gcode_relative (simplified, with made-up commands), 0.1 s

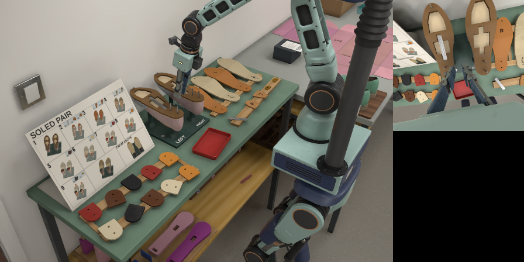R 514 102 195, 22 2 -98, 10 -100 0, 21. Base. Camera -279 1070 1006, 47 -63 -62, -80 -60 0

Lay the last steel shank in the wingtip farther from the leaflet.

G91 G1 X-21.2 Y-14.4 Z-1.5 A-0.4 B1.5 C2.6 S21.5
